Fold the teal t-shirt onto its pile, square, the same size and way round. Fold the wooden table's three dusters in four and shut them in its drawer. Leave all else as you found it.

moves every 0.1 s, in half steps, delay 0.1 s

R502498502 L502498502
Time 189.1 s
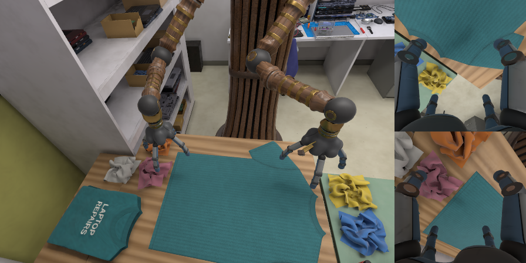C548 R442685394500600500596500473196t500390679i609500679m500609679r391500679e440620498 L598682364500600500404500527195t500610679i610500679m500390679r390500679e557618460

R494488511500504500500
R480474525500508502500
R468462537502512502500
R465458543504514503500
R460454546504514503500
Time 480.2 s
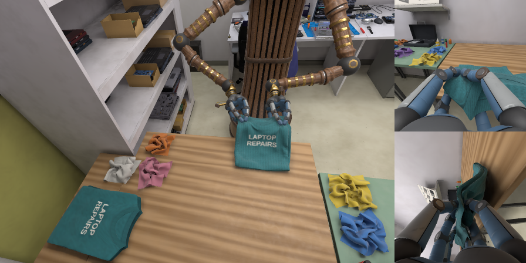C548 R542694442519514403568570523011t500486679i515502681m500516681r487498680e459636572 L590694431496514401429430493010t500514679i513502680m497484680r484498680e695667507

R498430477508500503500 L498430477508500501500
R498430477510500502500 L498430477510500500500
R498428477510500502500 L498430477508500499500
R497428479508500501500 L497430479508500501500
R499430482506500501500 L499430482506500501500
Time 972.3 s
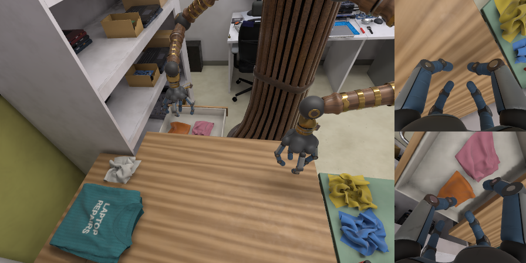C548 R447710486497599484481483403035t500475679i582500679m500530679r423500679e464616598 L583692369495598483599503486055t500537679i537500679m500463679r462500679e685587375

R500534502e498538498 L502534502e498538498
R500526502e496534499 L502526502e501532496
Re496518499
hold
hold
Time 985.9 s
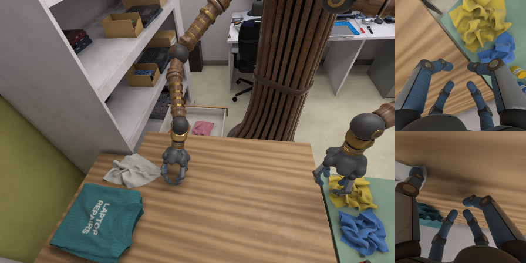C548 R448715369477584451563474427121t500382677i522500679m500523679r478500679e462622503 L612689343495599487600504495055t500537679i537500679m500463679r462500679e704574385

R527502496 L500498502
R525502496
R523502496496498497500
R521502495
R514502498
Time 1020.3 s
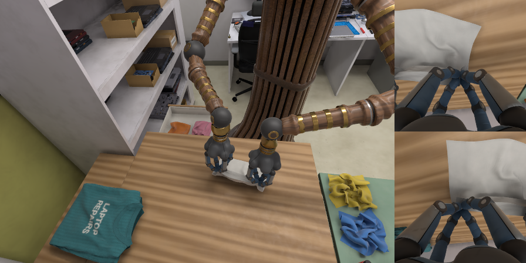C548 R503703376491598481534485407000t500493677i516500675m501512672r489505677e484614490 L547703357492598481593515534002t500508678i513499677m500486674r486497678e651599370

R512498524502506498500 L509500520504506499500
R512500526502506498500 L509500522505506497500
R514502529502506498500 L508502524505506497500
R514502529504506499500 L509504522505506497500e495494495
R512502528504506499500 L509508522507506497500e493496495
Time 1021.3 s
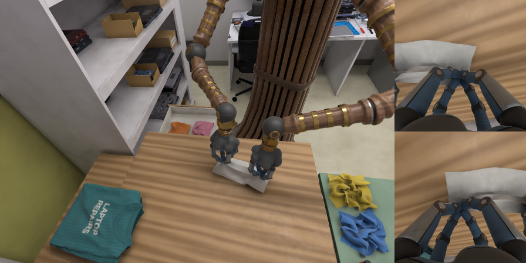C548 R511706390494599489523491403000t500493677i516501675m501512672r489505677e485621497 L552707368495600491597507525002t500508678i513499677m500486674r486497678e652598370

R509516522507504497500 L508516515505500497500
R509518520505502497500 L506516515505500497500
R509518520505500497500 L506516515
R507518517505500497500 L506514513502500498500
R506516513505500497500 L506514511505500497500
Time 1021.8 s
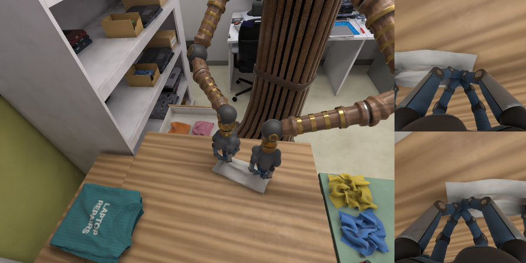C548 R513711396497600495521496402000t500493677i516501675m501512672r489505677e487623499 L554712372498600496597503524002t500508678i513499677m500486674r486497678e651600371

R506516511505500497500 L507512509
R506516511 L505510507502500498500
R505508507502500500500 L503506505
L501500504
hold
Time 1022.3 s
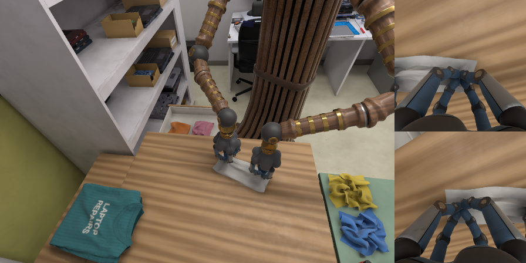C548 R515716398499600498521499402000t500493677i516501675m501512672r489505677e489624498 L555716373500600498597501524002t500508678i513499677m500486674r486497678e650602372

hold
hold
R502502511500502498500 L503502509
R506506515 L506506513502502500500
R508510515500502498500 L506510513
R506512511502502498500 L505514509502502498500
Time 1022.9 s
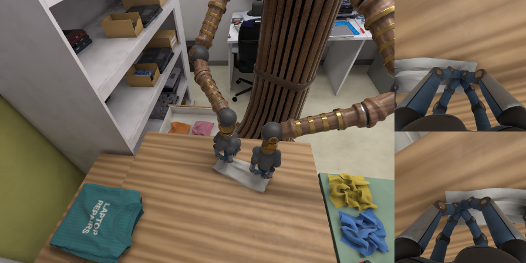C548 R515717400499600499520499402000t500493677i516501675m501512672r489505677e489625499 L556716375500600499597501523002t500508678i513499677m500486674r486497678e651602372

R503514507 L501516506
R499514504 L500514502
hold
hold
hold
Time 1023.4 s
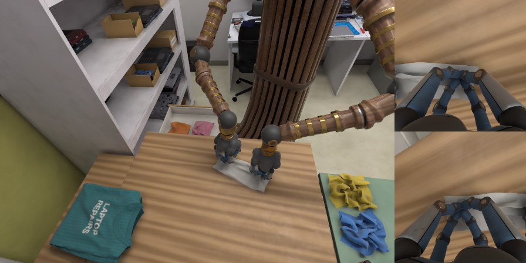C548 R516720401500600500519500402000t500493677i516501675m501512672r489505677e490625499 L556720376500600500597500522002t500508678i513499677m500486674r486497678e650604373

hold
R502500502
L500500502
R500502502 L500502502
L501502504
L501502504
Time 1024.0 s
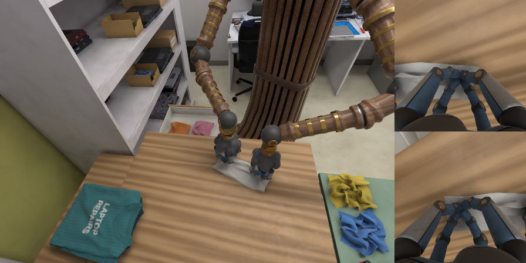C548 R516721401500600500519500402000t500493677i515501675m501512672r489505677e490625499 L556721376500600500597500522002t500508678i513499677m500486674r486497678e650604373

hold
R501502504 L500500502
hold
R500500502
hold
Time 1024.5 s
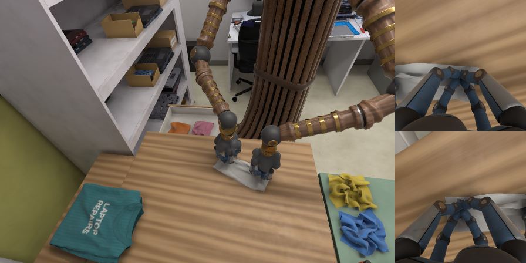C548 R516721401500600500519500402000t500493677i516501675m501512672r489505677e490626499 L556721376500600500597500522002t500508678i513499677m500486674r486497678e650604373

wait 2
R499498504t500520485i473499481m499479485r532496475 Lt500478483i470501477m500524483r534503475
Rt500501495i491499493m499496496r510496490 L502500500t500498493i490501490m500506494r513503489
R497500504t500479501i513499502m499517505r484496500 L504500501t500520500i515501500m500485503r487503499
R497498504t500472503i521500504m500525507r474496502 L504498501t500524501i524500503m499476506r477503502
R497498506t500471503i524501505m500528508r473496503 L504498501t500528503i527499505m499473508r474501504
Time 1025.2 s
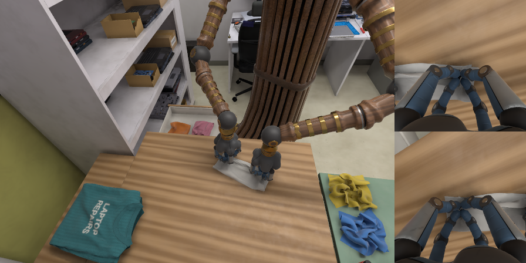C548 R516721401500600500519500402018t500482676i520499674m500519673r483502675e490626499 L557721375500600500597500522018t500519676i518500675m501481673r482499675e650604373

Rt500486501i514501503m500515503r484498502 L502498500t500514502i515500503m500486504r484501503
R499498504t500497500i504500501m500505501r495499501 L502498500t500505501i505500501r495500501
R497498504 L504498501r499500500
R497500504i499500500 L504500501t500499500
R497502504m500499500r501500500 L502500500m499500500
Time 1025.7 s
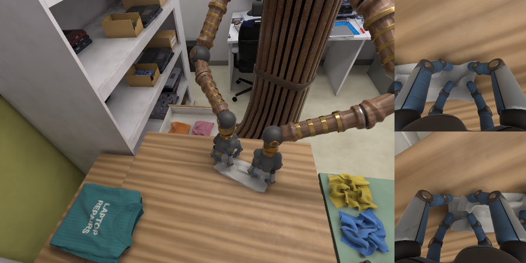C548 R515721401500600500519500402056t500463679i538500679m500538679r462500679e490626500 L558721375500600500597500522056t500538679i538500679m500463679r462500679e651604373

R497502506 L502502500
R497502506 L504502501
R497504504 L504500501
R497504504 L504500499
R497504506m500500501 L504502499r500500501
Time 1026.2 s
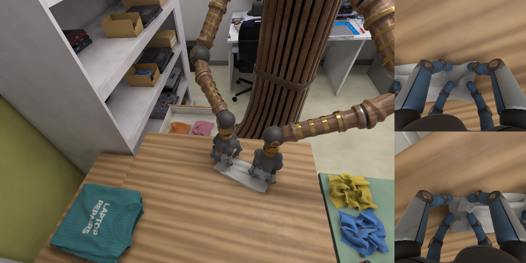C548 R515721402500600500519500402055t500463679i537500679m500537678r463500679e490626501 L558721375500600500597500522055t500537679i538500679m500463679r463500678e651604373

Li500501500
R497502506m499500501 L504502501i499501500
R497502508
R497502506 L502502500r498501501
L502500500
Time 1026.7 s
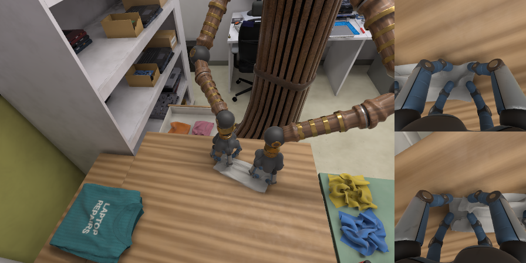C548 R514721402500600499519499402056t500463679i538500679m501538679r463500679e490626501 L559721374500600500597500522054t500537679i537500679m500463679r464499679e652604373

Lr498502501
Rm498499500 Lr498502501
Rm497499500 Lr497502501
hold
Ri499499501
R497500504
R497488504 Lt500501500
R499474504
R500464502
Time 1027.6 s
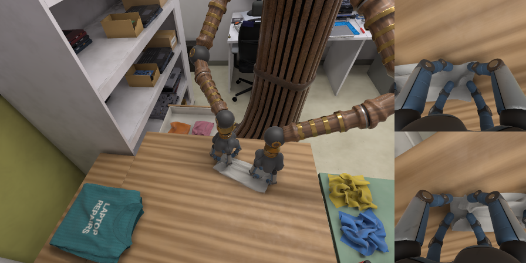C548 R514720402500600500519500402055t500463679i537499680m499537679r463500679e489626502 L559721374500600500597500522055t500537679i537500679m500463679r463500679e652604373

R500460502i500501499m501500500
R502462502 Lr497500500
R501470504
R500484502i501500500
R500494502
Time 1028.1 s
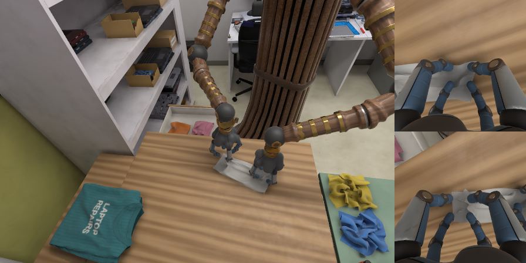C548 R514711402500600500519500402055t500463679i537500679m499537679r463500679e487625503 L559721374500600500597500522055t500538679i537500679m500463679r462501679e652604373

Li501500500
Lm501500500
R502498502498500500500 Lr499500501
R506500499492502499500
R511500496486502498500
R515498492482502497500 Lr499499501
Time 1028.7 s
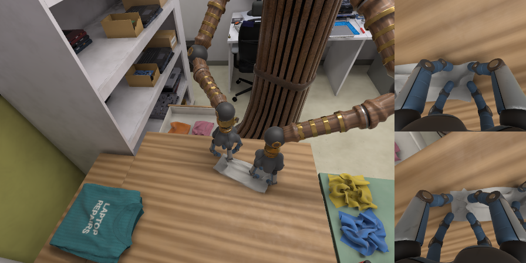C548 R515711402501600496518496402055t500463679i537500679m499537679r463500679e487626504 L559721374500600500597500523055t500538679i537500679m500463679r462501679e652604373

R515498492480502497500
R515500492478502497500e501516531 Lt500499500
R513502494478502497500e502518535
R511502494478502497500
R513502496477502494500 Lm499499499
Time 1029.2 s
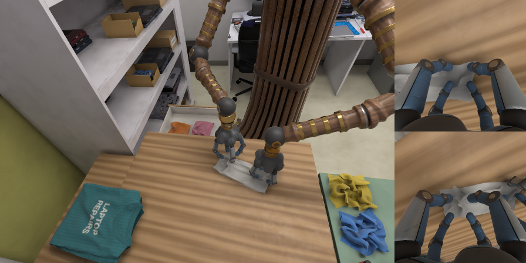C548 R519711398503597477516477404055t500463679i537500679m499537679r463500679e488631513 L559721374500600500597500523054t500537679i537500679m500463679r462500679e652604373

R509502497476502496500 Lt500501500
R506504501476502496500 Lm499500500
R504504503478502497500
R502508502482502497500 Lm500500501
R502520502488500498500 Lr499499500
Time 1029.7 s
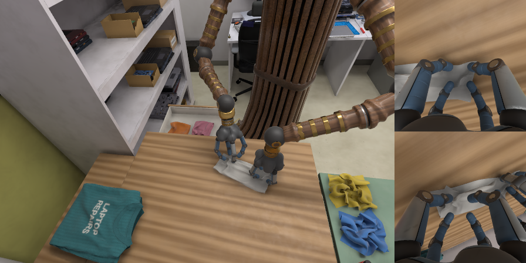C548 R521712396506590458513457411055t500463679i537500679m499537679r463500679e493639527 L559721374500600500597500523055t500537679i537500679m500463678r462500679e652604373

R501528504496500499500
R499518504
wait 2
R502498502
Lr500500501
R500500502
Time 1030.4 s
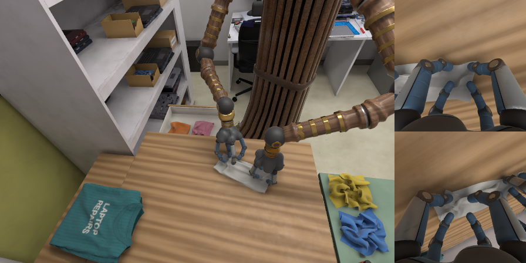C548 R521716396507589455512454412055t500463679i537500679m499537679r463500679e496641530 L559721374500600500597500523055t500537679i537500679m500463679r462500679e652604373

Li500500501
hold
hold
R501500504
hold
hold
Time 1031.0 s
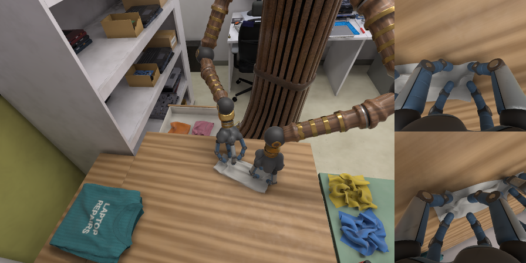C548 R521717396507589455512454412055t500463679i537500679m499537679r463500679e496641530 L559721374500600500597500523055t500537679i537500679m500463679r463500679e652604373

R500500502 Li501500500
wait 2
Lr500500499
R499498504
R495500505
R493500505 Li501500500
